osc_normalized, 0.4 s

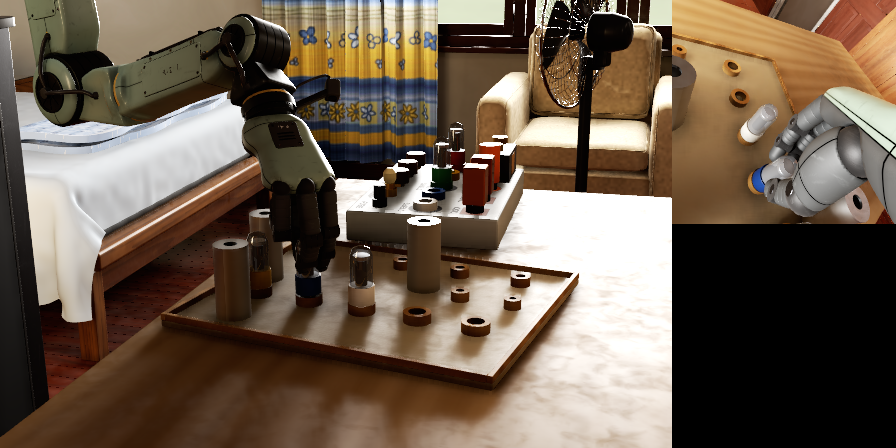R 538 -203 71, 0 0 -100, 61 -79 0, 19, tips 20 34 149, 31 72 150, 8 72 150, -13 49 79. Camera 911 -1252 433, -29 91 -28, 95 30 -2

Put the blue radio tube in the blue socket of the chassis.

[0.046, 0.221, 0.145, -0.001, -0.002, 0.198, 0.95, 0.002, 0.048, -0.020, -0.004, -0.024, -0.011, -0.004, -0.029, -0.011, 0.000, 0.000, -0.022]
